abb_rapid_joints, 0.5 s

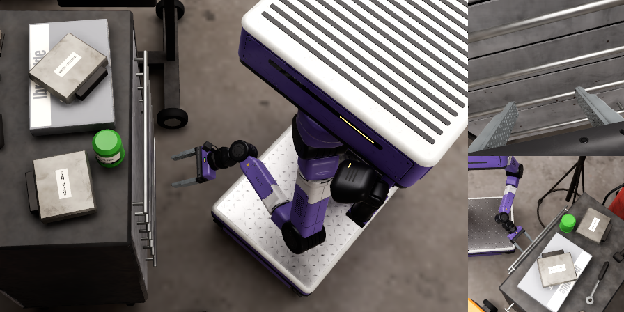R joints 127 -29 -19 111 -133 65 -80, 462 -357 555, 59 -59 -55, -71 -70 0, 90. Torso joints 306. Camera 1012 192 2424, -36 -22 -91, -66 75 8
MoveAbsJ [127.2,-28.7,-19.3,111.1,-133.2,64.9,-80.5], vmax, fine, tool0;
g_MoveTo 89.6;
Set_torso [305.5];

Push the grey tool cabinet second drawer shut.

Stop;
